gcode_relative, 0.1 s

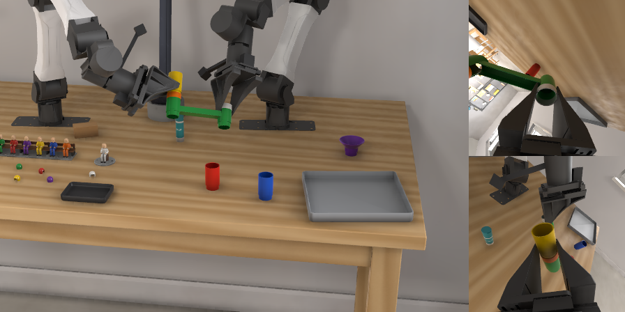R 301 54 188, -19 85 -49, 66 48 58, 31. L 274 172 121, 65 -6 -76, -38 83 -40, 31. Camera 1973 258 768, -91 -3 -41, -4 100 0

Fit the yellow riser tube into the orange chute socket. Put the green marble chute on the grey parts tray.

T1 G91 G1 X0.5 Y0.3 Z-0.1 A1.5 B-0.1 C-1.5 S20.8
T2 G91 G1 X0.4 Y0.4 Z0.2 A0.1 B-0.1 C0.1 S20.9
